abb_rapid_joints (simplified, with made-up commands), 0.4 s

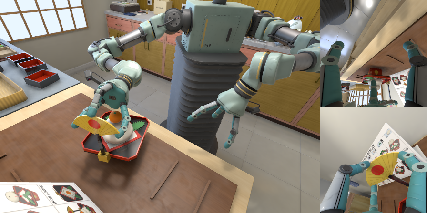R joints 22 69 -29 120 1 -66 -79, 584 -474 242, 95 -30 0, -1 -1 -100, 88, tips 0 -19 147, 59 35 146, -59 35 146. L joints 90 7 -92 82 -104 78 78, 504 -123 124, -2 -38 -93, 90 40 -19, 142, tips 0 82 146, 71 -41 147, -71 -41 146. Torso joints 332. Base. Camera 874 -352 515, -77 9 -63, 8 100 5
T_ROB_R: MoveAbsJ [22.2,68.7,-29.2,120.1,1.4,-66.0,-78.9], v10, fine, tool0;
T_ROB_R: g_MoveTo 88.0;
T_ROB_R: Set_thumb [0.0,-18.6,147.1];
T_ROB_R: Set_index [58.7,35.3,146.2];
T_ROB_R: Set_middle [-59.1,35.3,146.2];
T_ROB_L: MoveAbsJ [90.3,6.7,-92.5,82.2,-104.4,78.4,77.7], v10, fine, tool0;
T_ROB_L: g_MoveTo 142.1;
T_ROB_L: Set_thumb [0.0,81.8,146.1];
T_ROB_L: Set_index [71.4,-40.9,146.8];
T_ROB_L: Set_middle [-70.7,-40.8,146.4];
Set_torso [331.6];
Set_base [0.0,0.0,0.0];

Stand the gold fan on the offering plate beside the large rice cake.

T_ROB_R: MoveAbsJ [21.3,68.2,-29.4,119.5,-0.1,-65.6,-78.3], v30, fine, tool0;
T_ROB_R: g_MoveTo 73.0;
T_ROB_R: Set_thumb [0.0,-8.0,142.4];
T_ROB_R: Set_index [53.8,27.4,147.2];
T_ROB_R: Set_middle [-53.7,26.8,147.2];
T_ROB_L: g_MoveTo 141.7;
T_ROB_L: Set_thumb [0.0,81.7,146.1];
T_ROB_L: Set_index [71.3,-40.8,146.9];
T_ROB_L: Set_middle [-71.6,-41.4,146.5];
Set_base [0.0,-0.1,0.0];
